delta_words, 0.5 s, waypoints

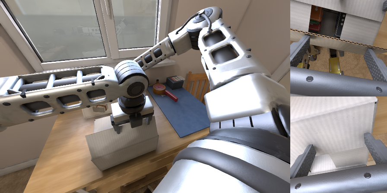R -41 366 321, 13 93 -35, 94 0 35, 90. L -42 300 213, -6 98 16, 94 0 34, 100. Base. Head -42 38. Camera 505, 0 61 79, 100 0 0

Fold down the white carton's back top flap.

R right 1 down 3 away 1 tipaway 0 open 1 L left 12 down 49 away 30 tipaway 22 tipleft 8 B500500500 E501500
